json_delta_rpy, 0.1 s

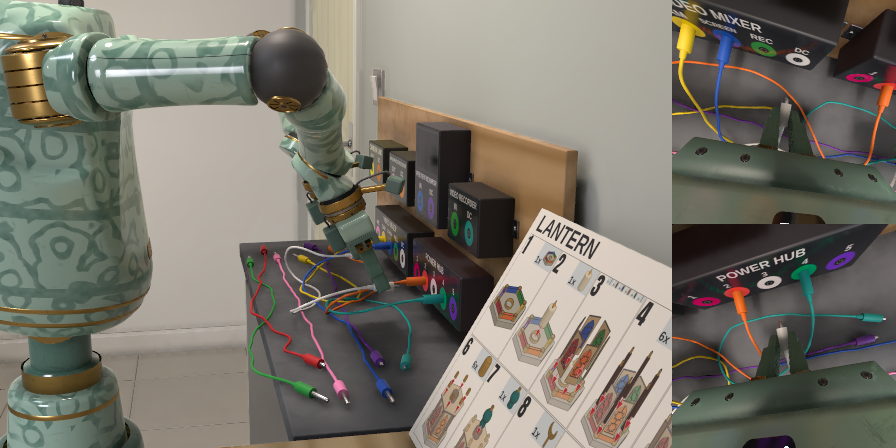R 503 -138 79, 42 -2 -91, -3 -100 0, 13. L 502 57 80, 42 2 -91, 5 -100 -1, 13. Base. Camera 230 -1344 442, 16 96 -21, 99 -17 0

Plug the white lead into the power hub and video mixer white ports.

{"right": {"position": {"x": 3.2, "y": -0.2, "z": -2.8}, "rotation": {"roll": -0.3, "pitch": 0.2, "yaw": 0.4}, "grip": 0.00}, "left": {"position": {"x": 2.6, "y": -0.4, "z": -2.6}, "rotation": {"roll": 0.0, "pitch": 0.3, "yaw": -0.4}, "grip": 0.00}}
